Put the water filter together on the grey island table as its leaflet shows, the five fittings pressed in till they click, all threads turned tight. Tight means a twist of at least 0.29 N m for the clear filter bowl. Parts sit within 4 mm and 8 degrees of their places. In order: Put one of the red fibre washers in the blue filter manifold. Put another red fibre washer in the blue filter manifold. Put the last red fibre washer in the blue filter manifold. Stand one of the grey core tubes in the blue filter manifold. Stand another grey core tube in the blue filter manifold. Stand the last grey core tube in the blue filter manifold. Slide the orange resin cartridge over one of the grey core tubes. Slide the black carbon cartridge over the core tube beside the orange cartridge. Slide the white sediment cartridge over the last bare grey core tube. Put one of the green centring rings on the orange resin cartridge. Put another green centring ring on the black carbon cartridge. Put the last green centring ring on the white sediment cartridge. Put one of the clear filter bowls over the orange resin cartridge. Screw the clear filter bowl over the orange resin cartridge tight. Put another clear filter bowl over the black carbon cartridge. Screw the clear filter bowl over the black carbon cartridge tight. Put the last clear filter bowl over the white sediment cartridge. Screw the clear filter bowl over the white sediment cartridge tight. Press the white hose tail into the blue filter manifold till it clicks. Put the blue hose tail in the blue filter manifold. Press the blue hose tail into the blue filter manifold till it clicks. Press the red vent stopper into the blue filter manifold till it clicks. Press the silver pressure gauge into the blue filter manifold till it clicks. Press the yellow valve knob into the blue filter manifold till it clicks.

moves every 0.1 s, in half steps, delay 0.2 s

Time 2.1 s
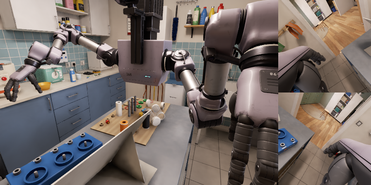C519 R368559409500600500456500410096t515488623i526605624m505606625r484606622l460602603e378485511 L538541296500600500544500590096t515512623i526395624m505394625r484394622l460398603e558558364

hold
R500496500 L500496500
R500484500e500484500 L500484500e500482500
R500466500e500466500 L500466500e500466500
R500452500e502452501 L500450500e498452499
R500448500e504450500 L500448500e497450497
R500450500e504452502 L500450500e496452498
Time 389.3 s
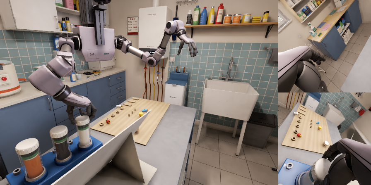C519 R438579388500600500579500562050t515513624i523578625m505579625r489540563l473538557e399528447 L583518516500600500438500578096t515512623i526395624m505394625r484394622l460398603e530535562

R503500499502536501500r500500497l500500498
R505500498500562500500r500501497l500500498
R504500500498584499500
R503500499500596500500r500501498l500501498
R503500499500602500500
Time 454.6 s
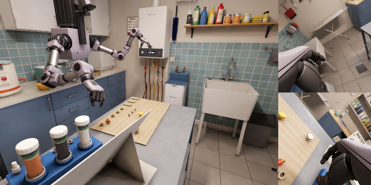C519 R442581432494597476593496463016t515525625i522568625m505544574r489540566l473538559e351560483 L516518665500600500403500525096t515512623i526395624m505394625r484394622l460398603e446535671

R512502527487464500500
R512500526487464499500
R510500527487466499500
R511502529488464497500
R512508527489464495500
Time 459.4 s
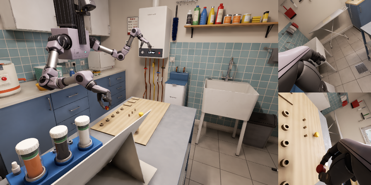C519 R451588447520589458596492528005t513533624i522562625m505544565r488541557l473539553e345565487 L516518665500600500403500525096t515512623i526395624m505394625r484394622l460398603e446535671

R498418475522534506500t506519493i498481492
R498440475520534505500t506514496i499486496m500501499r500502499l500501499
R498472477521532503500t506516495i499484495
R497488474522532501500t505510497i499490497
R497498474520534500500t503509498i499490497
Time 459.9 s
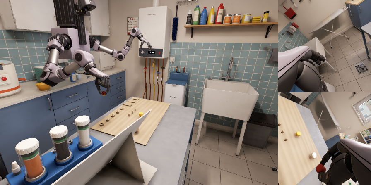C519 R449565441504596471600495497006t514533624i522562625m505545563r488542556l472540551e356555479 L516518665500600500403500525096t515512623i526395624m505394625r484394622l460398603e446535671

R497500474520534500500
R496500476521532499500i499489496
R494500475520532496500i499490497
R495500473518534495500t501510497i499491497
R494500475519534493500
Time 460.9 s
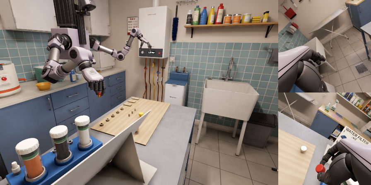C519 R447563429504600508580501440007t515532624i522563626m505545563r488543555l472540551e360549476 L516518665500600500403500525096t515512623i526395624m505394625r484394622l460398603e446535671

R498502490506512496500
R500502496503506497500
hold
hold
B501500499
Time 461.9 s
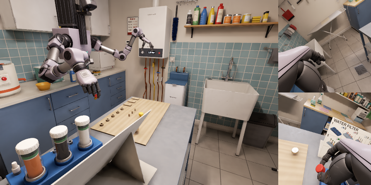C519 R443564421512598515566503425007t515532624i522563626m505545563r488543555l472540551e358548473 L523518657500600500404500530096t515512623i526395624m505394625r484394622l460398603e451535668

R500500500 B554502432
B555502430
B552502434
B544502444
B533502458
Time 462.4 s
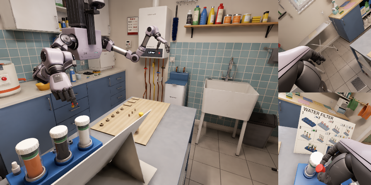C519 R424563395516598511546503411007t515532624i522563626m505545563r488543555l472540551e353548467 L558518605500600500414500552096t515512623i526395624m505394625r484394622l460398603e489535634

B520501474
hold
hold
hold
hold
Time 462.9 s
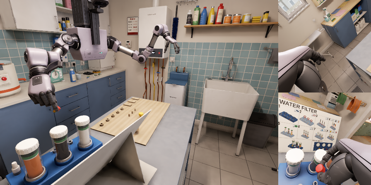C519 R413563385517598510536503407007t515532624i522563626m505545563r488543555l472540551e350548464 L570518579500600500420500560096t515512623i526395624m505394625r484394622l460398603e507535611

hold
hold
R499500497501504498500
R495500496503508495500
R489500490504516491500
R487500485506524487500
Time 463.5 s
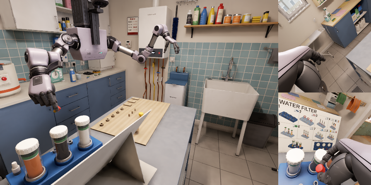C519 R413563385518598510535503406007t515532624i522563626m505545563r488543555l472540551e350548464 L569518580500600500420500560096t515512623i526395624m505394625r484394622l460398603e507535612

R486500483508530484500
R484502482508532482500
R480502482507532481500
R482502483505534480500
R483500483503532479500
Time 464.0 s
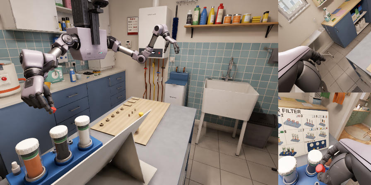C519 R410563381533594510512506401007t515532624i522563626m505545563r488543555l472540551e346546464 L569518580500600500420500560096t515512623i526395624m505394625r484394622l460398603e507535612

R483500483501532478500
R482502483501532478500
R483502483500534480500
R483502483499534479500
R484502486497532479500
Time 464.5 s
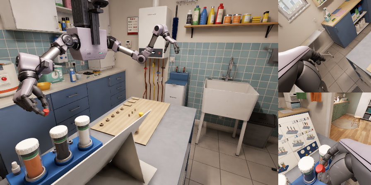C519 R406563376552585499484509402007t515532624i522563626m505545563r488543555l472540551e337545465 L569518580500600500420500560096t515512623i526395624m505394625r484394622l460398603e507535612

R483504485497534479500
R484506486496532480500
R487520485493532481500
R484542486493534481500
R486570487491534481500i499489496
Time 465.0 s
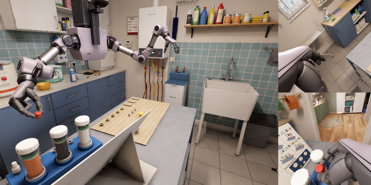C519 R402564372563574479457511410007t515532624i522563626m505545563r488543555l472540551e332545467 L569518580500600500420500560096t515512623i526395624m505394625r484394622l460398603e507535612

R485592484489532482500t502512497i499487496
R487610485489532482500t502513496i499487495
R488614488490530484500t502515495i499485494
R491610491492524490500t503518494i499483493
R496596494493518492500t503520493i498482493
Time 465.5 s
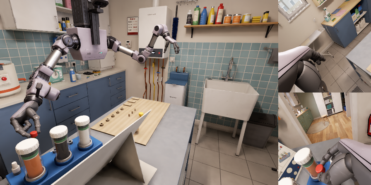C519 R399585367565561454435514425006t515532625i522562625m505545563r488543555l472540551e339559476 L569518580500600500420500560096t515512623i526395624m505394625r484394622l460398603e507535612

R499570497t504520493i498481493
R500546500
R498518499
Rt505514496i499487495
R500502500t504509498i499492497
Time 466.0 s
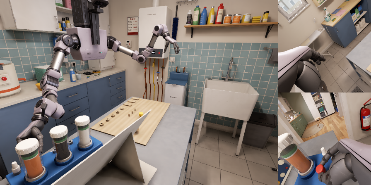C519 R398604365563556446428514432005t513533624i522561625m505545563r488543555l472540551e350567482 L569518580500600500420500560096t515512623i526395624m505394625r484394622l460398603e507535612

hold
hold
hold
hold
R497502501504500495500
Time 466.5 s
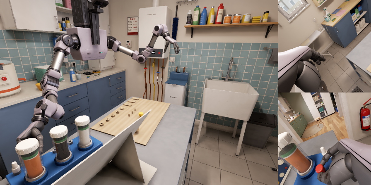C519 R398604365563556445428514432007t515532625i522562625m505545563r488543555l472540551e350567482 L569518580500600500420500560096t515512623i526395624m505394625r484394622l460398603e507535612

R497504503509500491500
R497504501509500491500
R500504500
R500506500503500499500
R499510502
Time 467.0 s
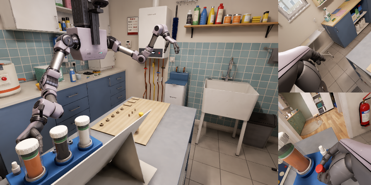C519 R397605366566555448429521433007t515532625i522562625m505545563r488543555l472540551e349567481 L569518580500600500420500560096t515512623i526395624m505394625r484394622l460398603e507535612

R500510500
R500510500
R500510500
R498512499
R500508500
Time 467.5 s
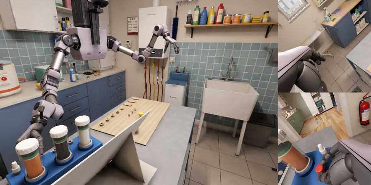C519 R397607366566555448429522433007t515532625i522562625m505545563r488543555l472540551e350567481 L569518580500600500420500560096t515512623i526395624m505394625r484394622l460398603e507535612

R500504500
hold
hold
Rt501514495i499488496
R500508500t502521493i498482493r500499501
R500514500t503525491i498478491
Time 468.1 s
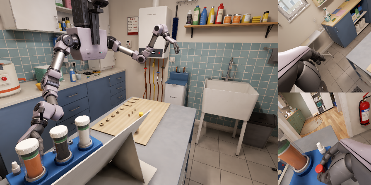C519 R397609366566555448429521433007t515532625i522562625m505545563r488543555l472540551e351567482 L569518580500600500420500560096t515512623i526395624m505394625r484394622l460398603e507535612

R499518502t504527489i498476489
R499520502t504530487i498474487
R499522502r500501499
R500522504i498475488
R499524506
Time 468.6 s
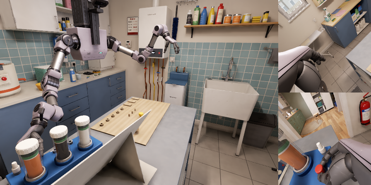C519 R397609365566554448429521432006t514531624i522559624m505545563r488542556l472540551e351567482 L569518580500600500420500560096t515512623i526395624m505394625r484394622l460398603e507535612

hold
R498524508
hold
hold
R502506505502500501500t503529489i498477490
R502506505502502501500t503527490i498479491
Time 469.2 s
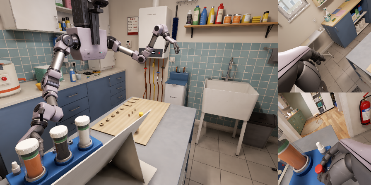C519 R397610366566554448430521432006t515531624i522559624m505545563r488543555l472540551e351567482 L569518580500600500420500560096t515512623i526395624m505394625r484394622l460398603e507535612

R505502504t503522492i499482492
R505496504t503521493
R503496503502500501500
hold
Rt504519493i498478491
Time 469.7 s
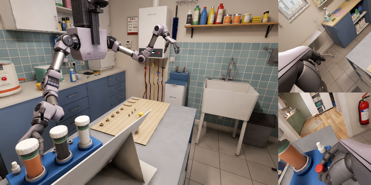C519 R398609366565555448429522433005t514534624i522562625m505545563r488543555l472540551e351568482 L569518580500600500420500560096t515512623i526395624m505394625r484394622l460398603e507535612

hold
hold
R502496501
R502494501
R502492501
hold
R502494501
hold
Rt505518494
hold
R500500500500500500500
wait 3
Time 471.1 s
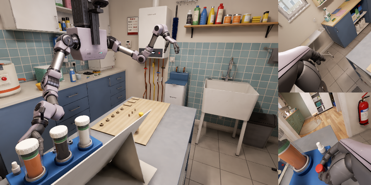C519 R397609366565555448428522434004t514534624i522562625m505545563r488543555l472540551e351567482 L569518580500600500420500560096t515512623i526395624m505394625r484394622l460398603e507535612

R500500500
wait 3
Rt505518494
R502498501t503509498i499489497
R502494501t499500500i500501500
R502492501498498499500t500499500
hold
Rt501499500i500499500
Rt500498500i500500499
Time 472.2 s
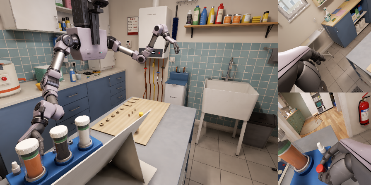C519 R398608366566555448429522433007t513533624i522565626m505545563r488543555l472540551e351567482 L569518580500600500420500560096t515512623i526395624m505394625r484394622l460398603e507535612

Rt500495500i500504500m500500501r500499501l500500501
Rt501494500m500499505r500498505l500499504
Ri500504500m500500506r500499505l501497505
Rt501497500i500501500m500500506r500499505l501498506
Ri500498500m500500506r500499505
Rm500499505r500499505l500500503
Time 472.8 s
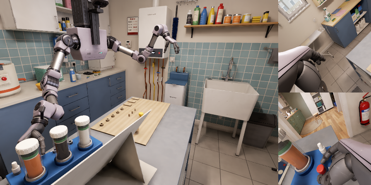C519 R398608366566555448429522433015t514527624i522569626m505544567r488542559l473539554e350567482 L569518580500600500420500560096t515512623i526395624m505394625r484394622l460398603e507535612

R500494500r500499504l500500502
R500482500m500500502
R500458500m500500501
R500432500
R504410502502498501500t500496500i500504500
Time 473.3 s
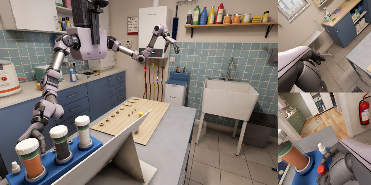C519 R398606366566555448429522433015t515526624i522567626m505544574r489540566l473537559e349567482 L569518580500600500420500560096t515512623i526395624m505394625r484394622l460398603e507535612

R513400506504496502500t501493500i501507500
R526400514505490504500t501491500i501509500
R540400523506482507500t500493500
R550410530507478510500
R561414535506474511500
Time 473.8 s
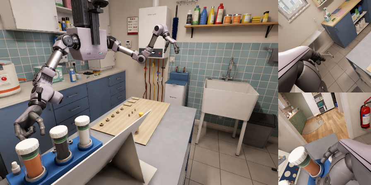C519 R400584368566557451431522431024t515520624i523573626m505544574r489540566l473538559e341561477 L569518580500600500420500560096t515512623i526395624m505394625r484394622l460398603e507535612

R570430539507472514500i500501500
R575446543506470516500
R582464547506466516500
R582482547506466516500
R582494547503468517500
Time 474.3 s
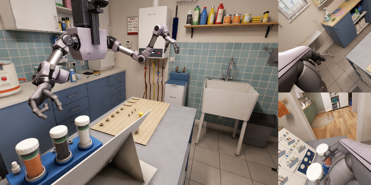C519 R417564378568566470446519418030t515516624i523577626m505544574r489540566l473538559e347558473 L569518580500600500420500560096t515512623i526395624m505394625r484394622l460398603e507535612

R582498547503468517500
R582498547503468517500
R582496547501466518500
R581498549499468517500
R583500549499468517500
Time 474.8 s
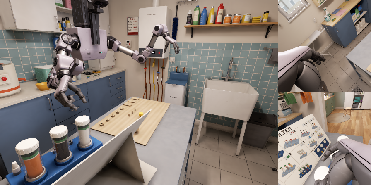C519 R438562392563577493470515406030t515516624i523577626m505544574r489540566l473538559e369562475 L569518580500600500420500560096t515512623i526395624m505394625r484394622l460398603e507535612

R584498548499468517500
R582498547497468516500
R583508549496468518500
R582522551494468517500
R581540549495468515500
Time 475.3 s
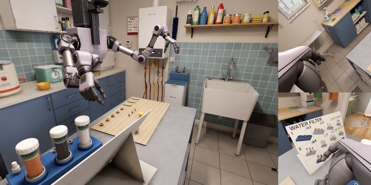C519 R459562405550586508497511401030t515516624i523577626m505544574r489540566l473538559e392560481 L569518580500600500420500560096t515512623i526395624m505394625r484394622l460398603e507535612

R574558545493472515500
R571572542492474512500
R566578539493476510500
R560582537493476510500
R558584536493478510500
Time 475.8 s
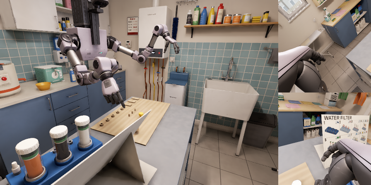C519 R479574418533593515523507403030t515516624i523577626m505544574r489540566l473538559e408559492 L569518580500600500420500560096t515512623i526395624m505394625r484394622l460398603e507535612

R549586532492482507500
R537584524493486506500
R522570515497490503500
R509546504
R503524499
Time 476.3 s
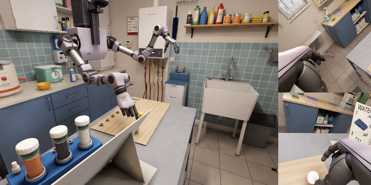C519 R493597426522596515540505409030t515516624i523577626m505544574r489540566l473538559e415558499 L569518580500600500420500560096t515512623i526395624m505394625r484394622l460398603e507535612

R498510499
hold
hold
hold
R501506498
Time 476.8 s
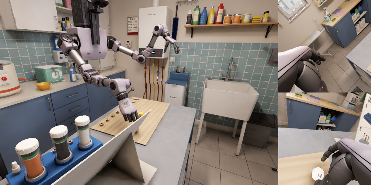C519 R494603427522597515542504409030t515516624i523577626m505544574r489540566l473538559e415558499 L569518580500600500420500560096t515512623i526395624m505394625r484394622l460398603e507535612

R501516498
R501528498500502500500
R499538497
R501538498
R501534498t500502500i500498500
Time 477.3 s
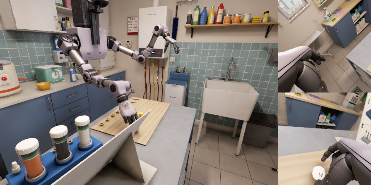C519 R494607427522596515541504409030t515516624i523577626m505544574r489540566l473538559e415557499 L569518580500600500420500560096t515512623i526395624m505394625r484394622l460398603e507535612

R501524498t500505500i499495500
R498514499t500505500
R500506500t500505500i499495500
R500502500t500504500i499494500
Rt500499500i500497500
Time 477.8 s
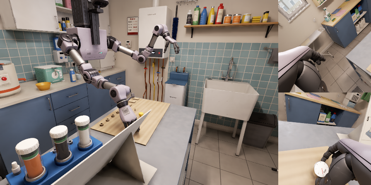C519 R494614426522597514541504409024t515520624i523573626m505544574r489540566l473538559e416556498 L569518580500600500420500560096t515512623i526395624m505394625r484394622l460398603e507535612

Rt501507499i500493498m500500499r500500499l500500499
Rt502515497i499486496m500500497r500500497l500500498
Rt502522495i498481494l500500497
R500498500m500500497r500500497
R500488500t503521495i499480494m500500497r500500497l500500498
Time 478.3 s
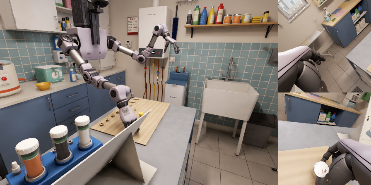C519 R494614426522597514541504409021t515521624i522570625m505544572r489540564l473538558e416556498 L569518580500600500420500560096t515512623i526395624m505394625r484394622l460398603e507535612

R498472499m500500497l500500498
R490446493499502502500m500500497r500500497l500500498
R479426488
R462416478500502500500m500500497r500501497l500501498
R448412469500504500500
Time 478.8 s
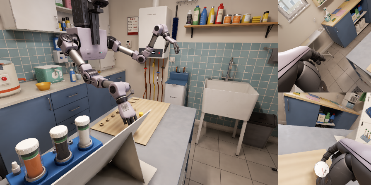C519 R493606425522597514540504409020t513522624i522569625m505544568r489540560l473538555e415557499 L569518580500600500420500560096t515512623i526395624m505394625r484394622l460398603e507535612

R439416465502506501500m500500497r500501498l500501498
R435418463502506501500
R432420462502506501500
R431420459t505521495m500501498r500501499l500501499
R431420459500504500500
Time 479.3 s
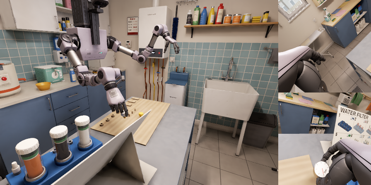C519 R478584417522597513536504407020t513522624i522569625m505544564r488541557l473539552e408560494 L569518580500600500420500560096t515512623i526395624m505394625r484394622l460398603e507535612

R429422458500506500500
R427430457500508500500
R422440455502508501500
R414460451502506501500
R407476448500506500500
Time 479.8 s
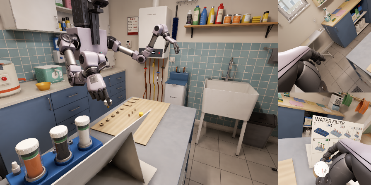C519 R460565407523597511531503405021t514522624i522569625m505545562r488542556l472540551e397558482 L569518580500600500420500560096t515512623i526395624m505394625r484394622l460398603e507535612

R404490446500508500500
R407498448500508500500
R406504445500508500500
R405516447500508500500
R411534450500508500500
